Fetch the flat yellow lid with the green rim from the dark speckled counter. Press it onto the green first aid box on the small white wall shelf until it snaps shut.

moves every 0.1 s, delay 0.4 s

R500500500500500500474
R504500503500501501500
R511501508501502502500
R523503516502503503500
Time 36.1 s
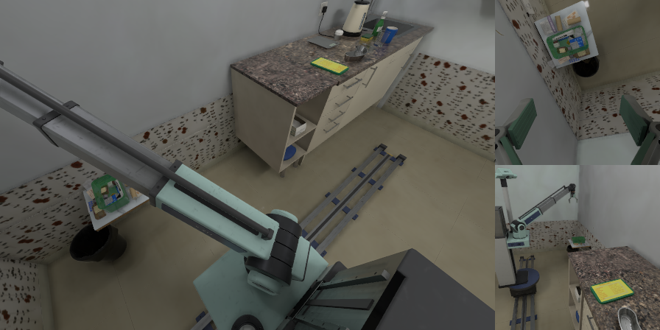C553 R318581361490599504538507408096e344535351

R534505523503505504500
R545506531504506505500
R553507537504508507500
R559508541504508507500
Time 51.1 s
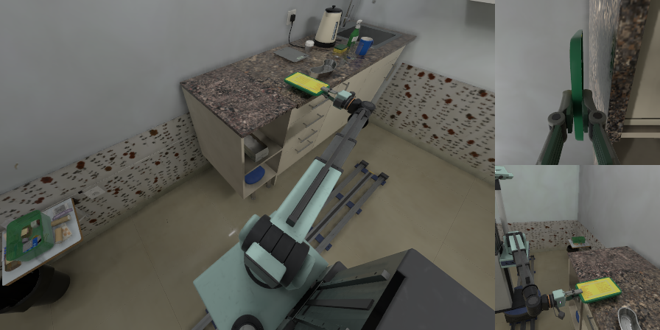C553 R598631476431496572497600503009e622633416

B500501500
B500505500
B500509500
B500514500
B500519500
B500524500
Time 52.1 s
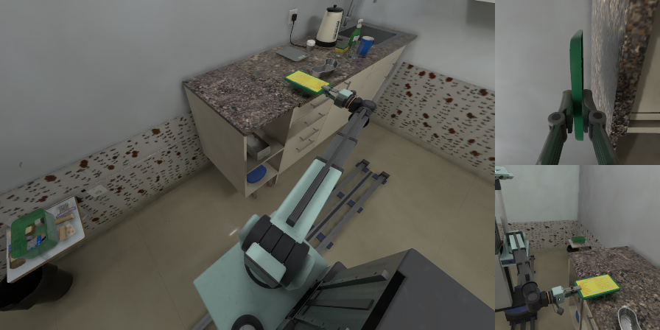C553 R598630476431495572497600503009e622632416

B500545500
B501549501
B500553501
B499556500
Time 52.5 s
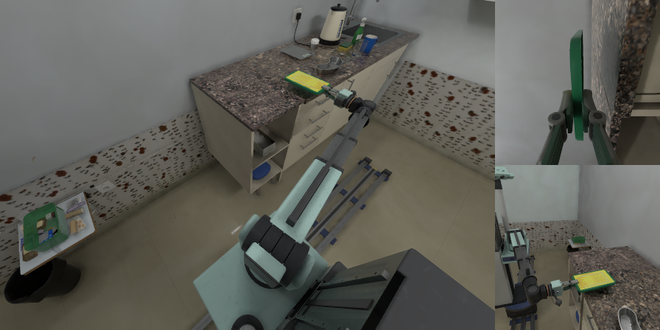C553 R598630476431495572497600503009e622632416

B500559500
B500562500
B500565500
B500568500
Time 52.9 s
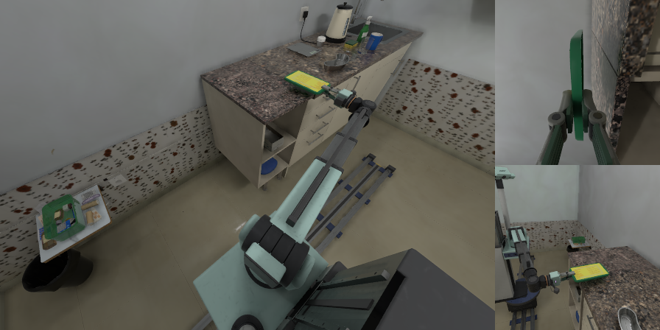C553 R598630476431495572497600503009e622632416

B500570500
B500572501
B500574500
B500576500
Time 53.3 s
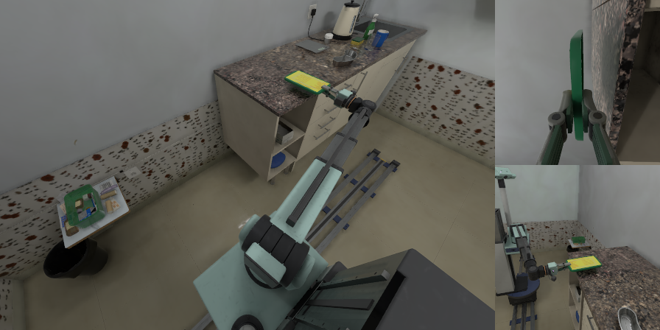C553 R598630476431495572497600503009e622632416

B500577500
B499577501
B500578501
B500578500
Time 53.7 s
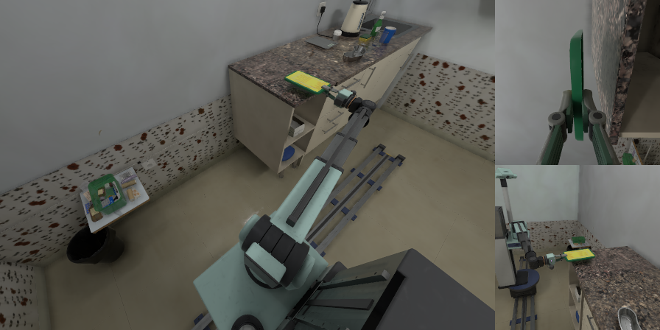C553 R598630476431495572497600503009e622632416

B500578500
B500578500
B500578500
B500577500
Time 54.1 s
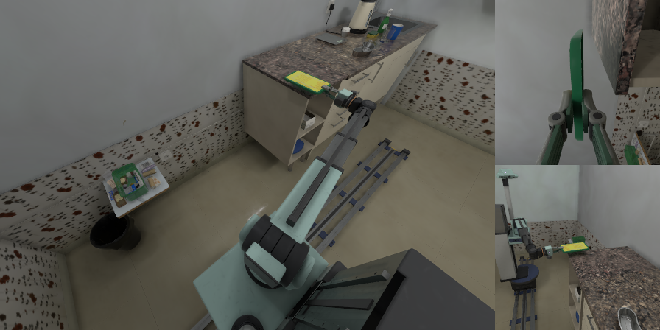C553 R598630476431495572497600503009e622632416

B500575500
B500573501
B500572501
B500570500
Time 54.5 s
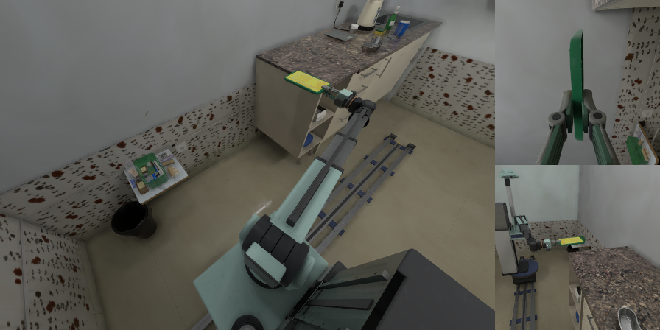C553 R598630476431495572497600503009e622632416

B500568500
B500565500
B500562500
B500559500
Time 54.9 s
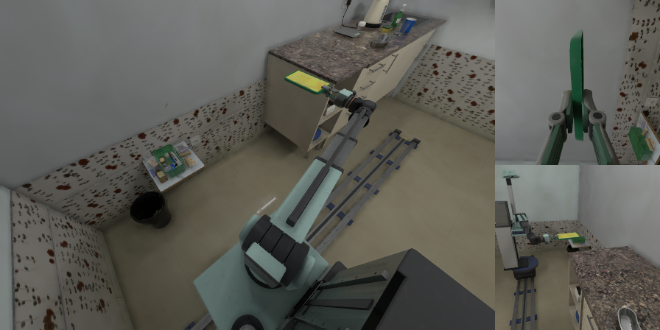C553 R598630476431495572497600503009e622632416

B500555501
B501552501
B501548500
B500545500
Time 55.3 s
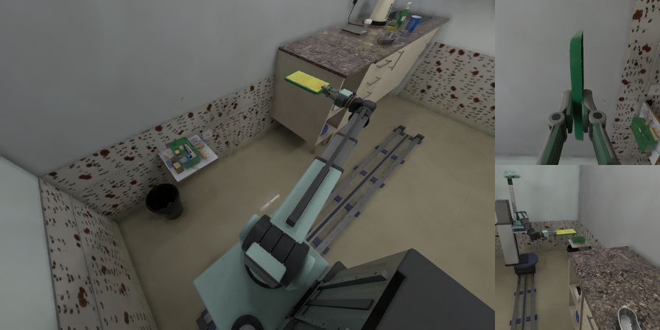C553 R598630476431495572497600503009e622632416

B499541500
B500536500
B501532500
B500527500
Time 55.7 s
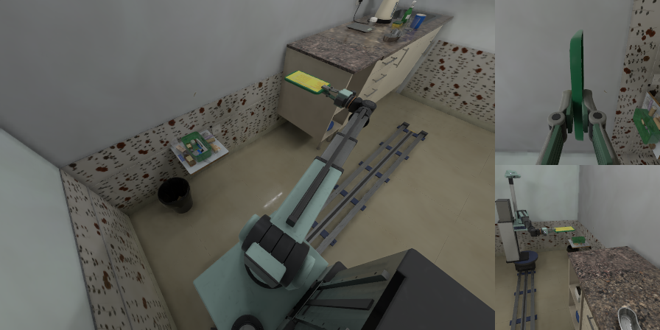C553 R598630476431495572497600503009e622632416

B500523500
B500518500
B500513500
B500508500
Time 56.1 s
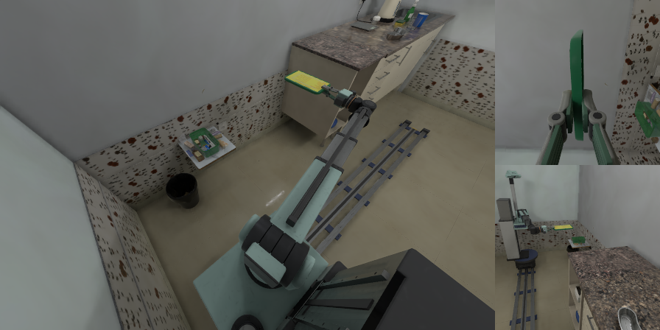C553 R598630476431495572497600503009e622632416

hold
hold
hold
hold
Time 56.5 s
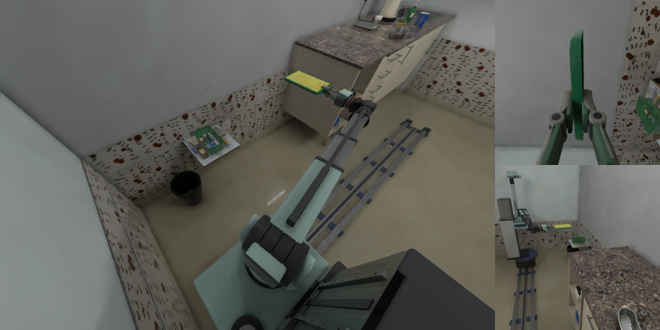C553 R598629476431495572497600503009e622632416

hold
R492504499
R483509497
R471516495
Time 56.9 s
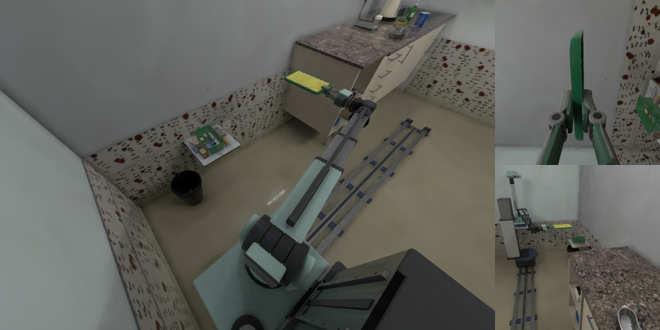C553 R598630476431495572497600503009e622632416

R462521494500501500500
R454525493
R448528491
R444530490500501500500
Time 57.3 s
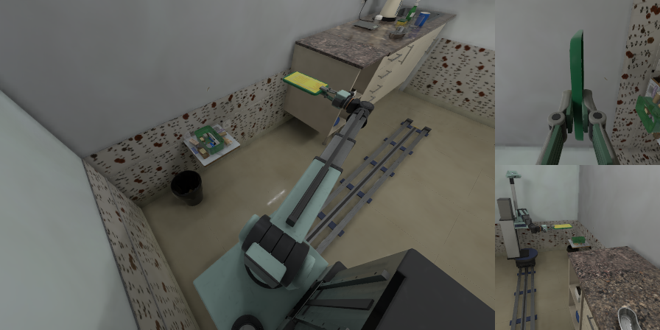C553 R595631476431495572497600503009e620633415

R443531490
R443532490
R443531491
R443531491501501500500
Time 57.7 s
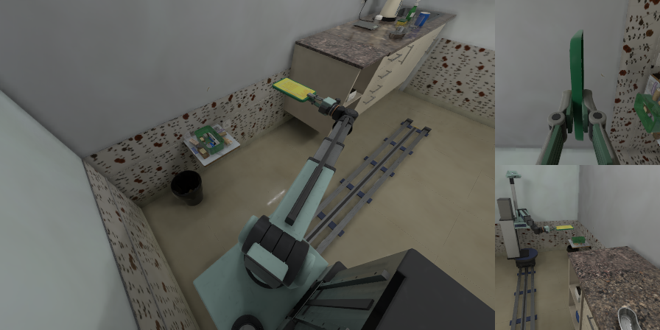C553 R579640473431495573497600504009e606640412

R443531491
R443531490
R443531490
R443531490500501499500
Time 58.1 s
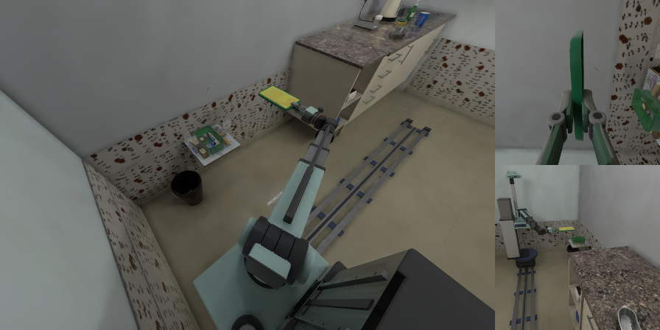C553 R558651470432495573497600504009e588649407

R444531490
R444532490
R443531490
R443531491500501500500
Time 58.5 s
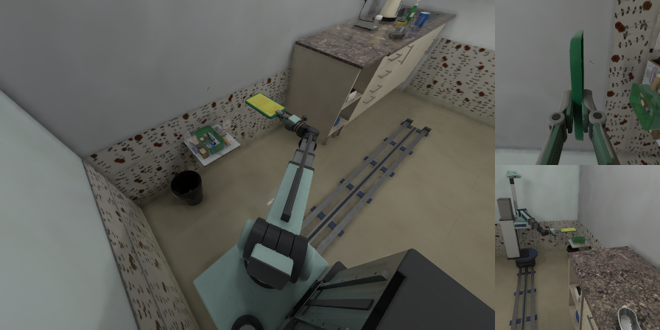C553 R538662466433494574496600505009e569658402

R443531490
R443531490
R443531490
R443531490500500500500
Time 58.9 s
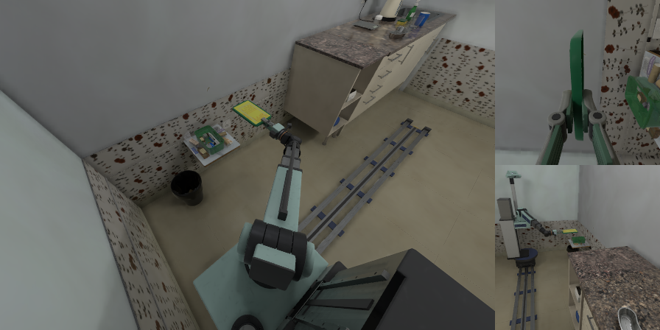C553 R518673463434494575497600505009e552667398

R443532491
R443531491500501500500
R443532491
R444531490
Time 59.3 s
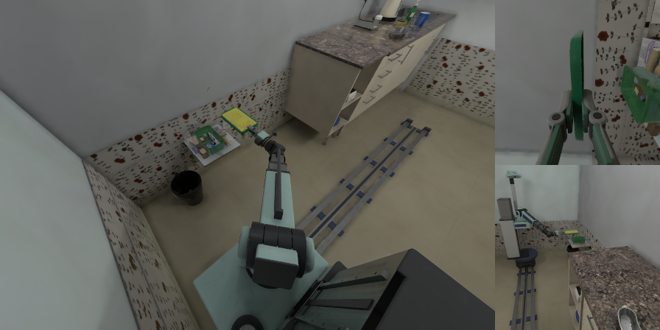C553 R498684459435494575497600505009e534676394

R444531490500500499500
R449528491
R454525492500501500500
R463520494
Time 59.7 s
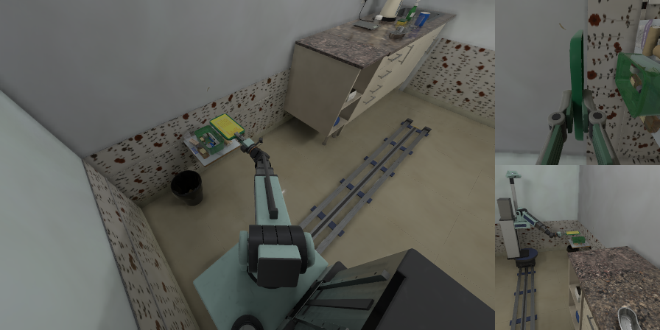C553 R478695456436494576497600505009e517686391

R471516495
R483510497
hold
hold
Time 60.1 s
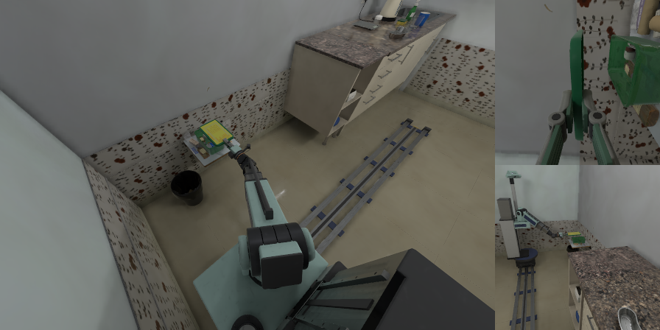C553 R461705453436494577497600505009e502694388

hold
R497503503501500499500
R494508508502500499500
R489517516503500499500
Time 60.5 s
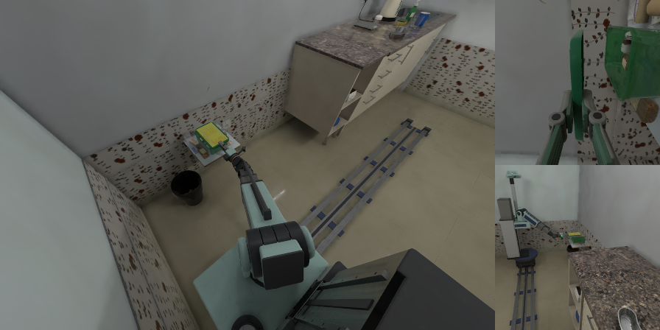C553 R455709452436494577497600505009e495698387

R485523521504500499500
R483527523504500499500
R484528522504500499500
R489527516
R493524510
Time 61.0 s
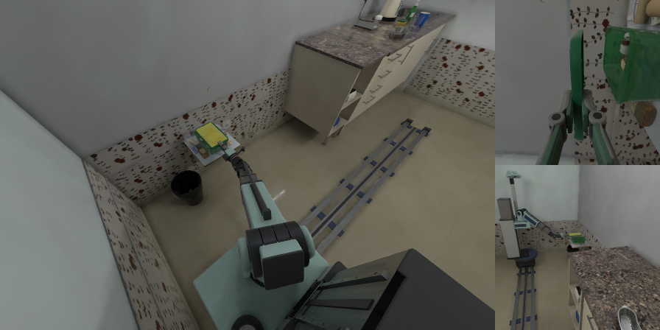C553 R453711454436494577498600507009e494701390

R497520504
R499515502
R502510502
R504504503
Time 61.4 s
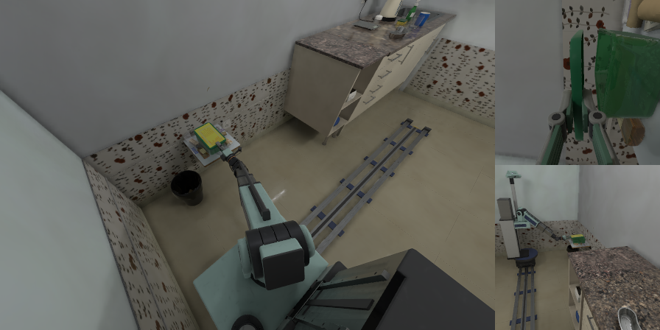C553 R448721462436491576499599512009e489712398

R505501504
R504500504
R503501502499500501500
R501502501498500503500
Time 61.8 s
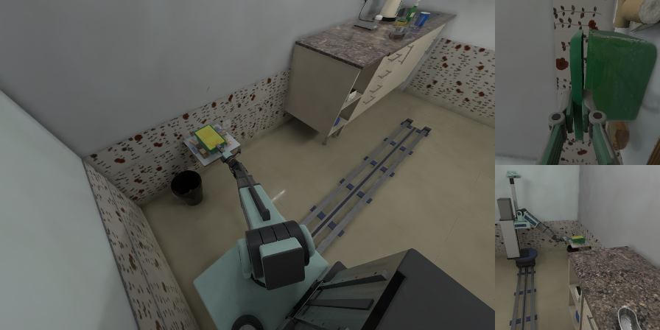C553 R447727463436491576500599512009e488717400

R501503500497500504500
R500504500496500504517
hold
hold
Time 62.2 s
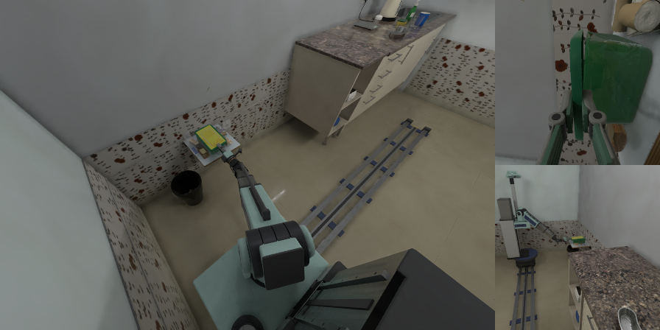C553 R448727464436491576499599511009e489717401

hold
hold
hold
hold
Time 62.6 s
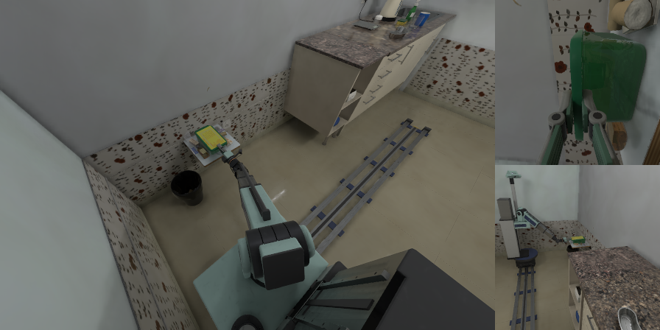C553 R449728464436491577495600507012e489718401

hold
R504500495499500500500
R509500490498500499500
R512499485497500498500
R513496485496500497500
R508491490496500496500
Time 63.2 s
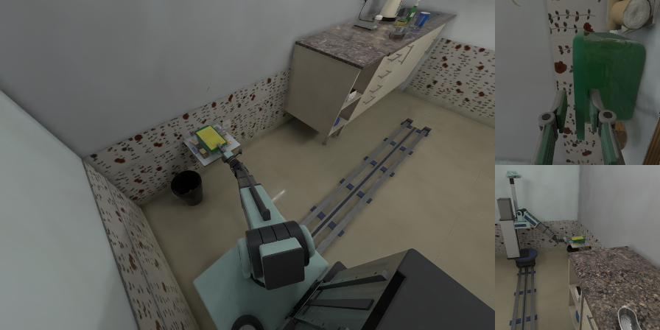C553 R448728464436491577495600507026e489718401

R503486496496500496500
R496488504
R493493509498500499500
R490498512
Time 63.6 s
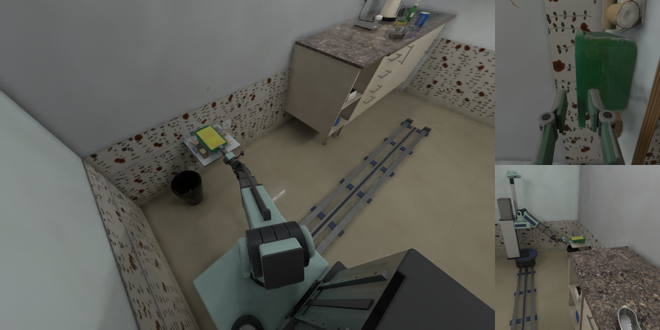C553 R452728459436496577497600503026e492716397

R490499513
R490500512
R492499511
R495494506498500498500
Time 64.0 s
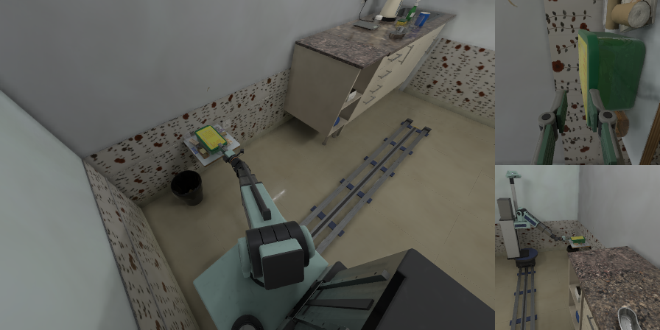C553 R451724461436500577501600500026e492710396

R498488502495500496500
R497481502490500492500
R495478505486500489474
R491482511484500487500
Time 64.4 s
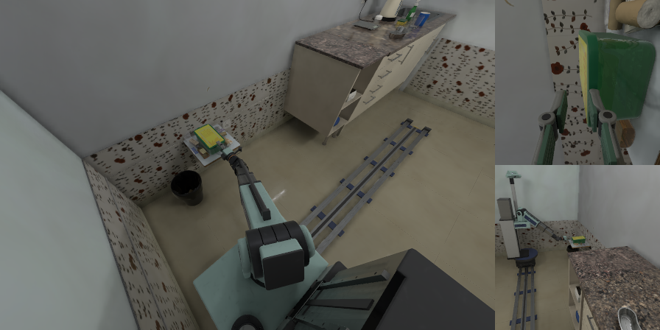C553 R448724465436500577500600500026e489710400

R487489516483500486500
R485496520484501486500
R484499521485501487500
R484500520485501488500
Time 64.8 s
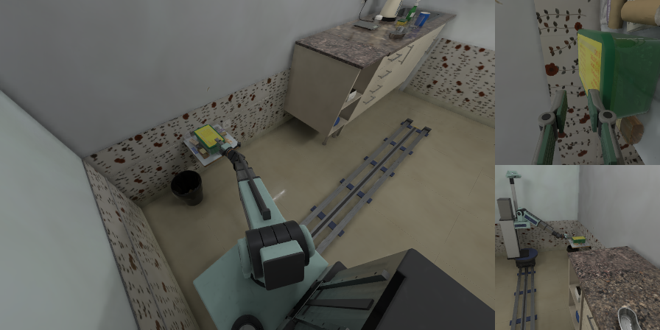C553 R447717466437516576510599487026e488698401

R484500520485500488500
R485500520485500488500
R484501521484500487500
R482501523483500486500
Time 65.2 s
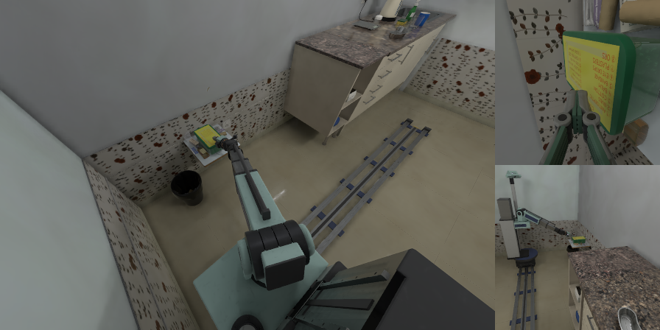C553 R441715473442540571526592469000e482684409

R481501525482501485500
R481501525481501484500
R483506522483501486500
R486511519485501488500
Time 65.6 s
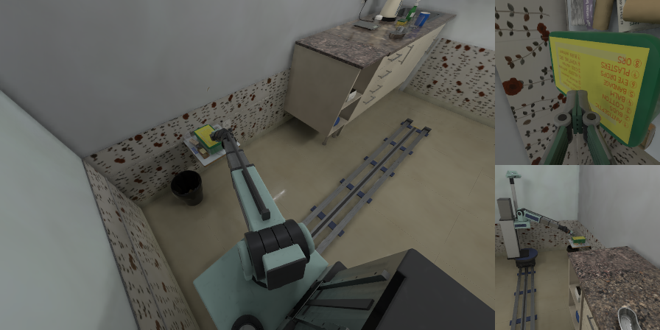C553 R435715480449560561539580454000e473675420

R491517513490500492500
R494519507
R498519502
R500517500
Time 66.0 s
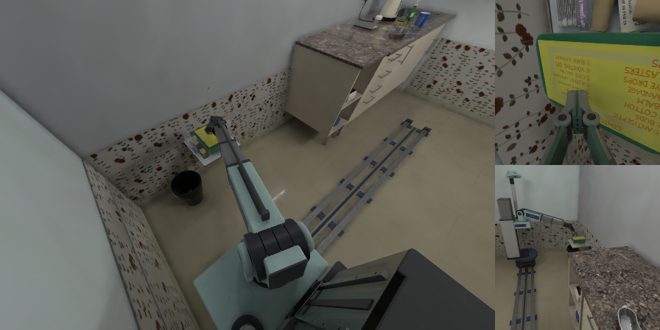C553 R429717488462580546551560438000e460666437

R500515500500500500500
R501516500
R500520500
R500524500
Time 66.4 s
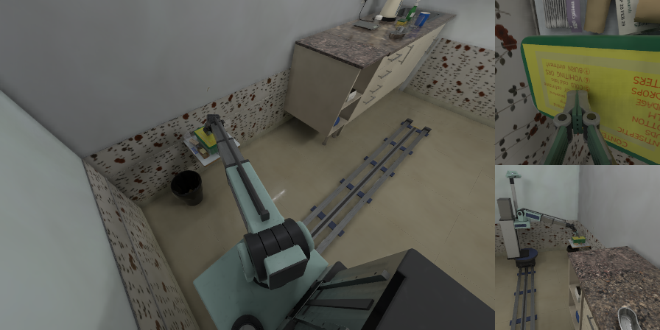C553 R427723490466585541554553435000e454668444

R500524500
hold
hold
R500517500
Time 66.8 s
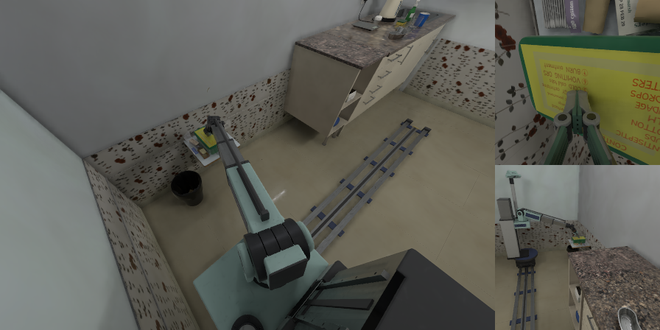C553 R426724491466584542554554435000e454670445

R500510500
R500498500
R500485500
R503471496
R507459492500500499540
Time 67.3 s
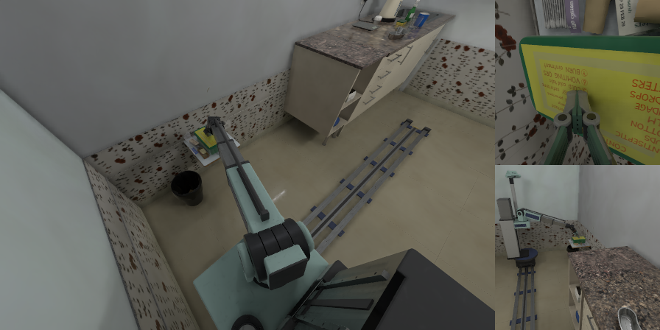C553 R426724491465584543553555436000e454671445

R515458481500500500540
R521460474500500500540
R525463468500500500540
R525466469500500500540
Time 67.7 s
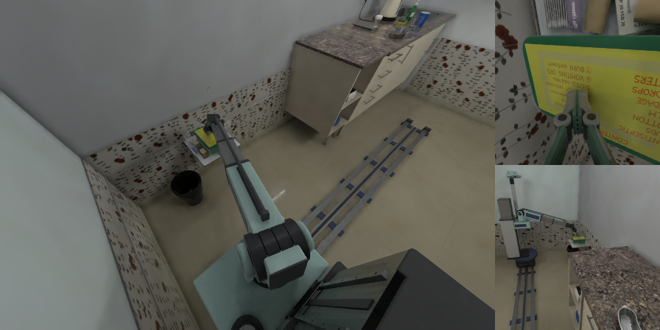C553 R427720490466585541554553435000e455666444

R520475475500500500540
R514483483500500500534
R507491492
hold
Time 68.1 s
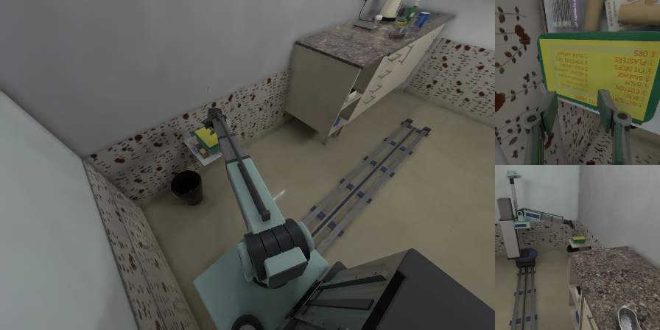C553 R433705482467585541554553435051e461653436

R501500499
hold
hold
hold
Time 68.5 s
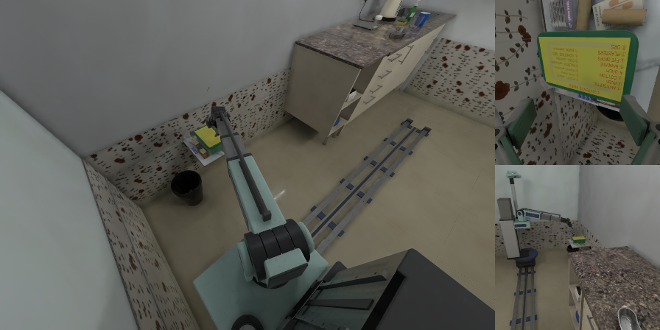C553 R439698475467585541554553435096e466646428

hold
hold
hold
hold
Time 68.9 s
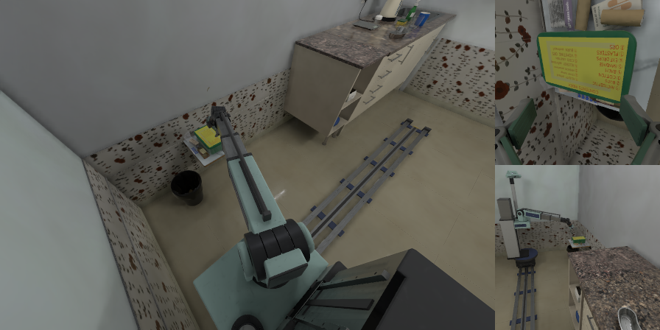C553 R439698475467585541554553435096e466646428

hold
hold
hold
hold
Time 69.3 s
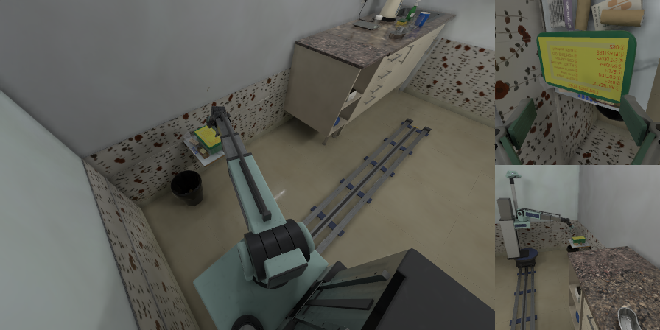C553 R439698475467585541554553435096e466646428

done
